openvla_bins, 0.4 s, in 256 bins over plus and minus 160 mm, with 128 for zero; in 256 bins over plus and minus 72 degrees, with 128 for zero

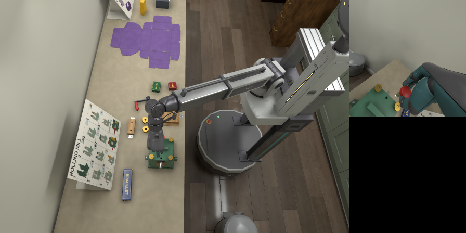R -72 156 1137, -6 46 88, 9 88 -46, 23, tips 15 25 122, 24 62 123, 6 64 123, -8 29 64, -17 31 56. Base. Camera 1370, 6 -47 -88

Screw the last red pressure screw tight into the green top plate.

127 128 128 128 128 128 22 128 128 128 128 128 128 128 128 128 128 128 128 128 128 128 119 135 128
